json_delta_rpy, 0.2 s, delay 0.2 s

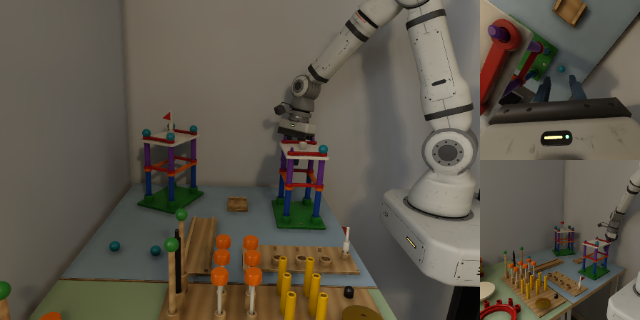R 429 -196 120, 16 14 -98, 65 -76 0, 37. Camera 585 856 433, 0 -96 -29, -100 -1 4

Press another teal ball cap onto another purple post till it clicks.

{"arm": {"position": {"x": 0.7, "y": -0.8, "z": -26.9}, "rotation": {"roll": 0.0, "pitch": 0.1, "yaw": -0.1}}}
